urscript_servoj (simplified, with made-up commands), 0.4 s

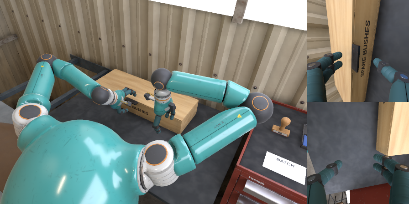R joints 132 79 -66 140 112 -94 105, 348 -164 167, 17 -3 -99, 96 -20 17, 69, tips 0 -44 145, 12 42 147, -12 43 147. L joints 118 61 -82 142 -138 87 -80, 494 64 100, 75 -16 -65, -63 13 -76, 69, tips 0 44 145, 12 -43 147, -12 -43 147. Torso joints 354. Base. Camera -282 -340 789, 74 26 -62, 35 -94 2
right: servoj([2.3011, 1.3771, -1.1604, 2.4495, 1.9622, -1.6366, 1.8242])
right: rq_move(115)
right: set_thumb([0.000, -0.044, 0.145])
right: set_index([0.012, 0.042, 0.147])
right: set_middle([-0.012, 0.043, 0.147])
left: servoj([2.0581, 1.0645, -1.4381, 2.4703, -2.4094, 1.5195, -1.3900])
left: rq_move(115)
left: set_thumb([0.000, 0.044, 0.145])
left: set_index([0.012, -0.043, 0.147])
left: set_middle([-0.012, -0.043, 0.147])
set_torso([0.354])
set_base([0.000, 0.000, 0.0000])

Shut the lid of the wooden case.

right: servoj([2.3033, 1.3767, -1.1593, 2.4486, 1.9642, -1.6381, 1.8245])
right: set_index([0.012, 0.043, 0.147])
left: servoj([2.1580, 1.1761, -1.3697, 2.4715, -2.0478, 1.4488, -1.4939])
left: rq_move(114)
set_base([0.000, 0.000, 0.0002])
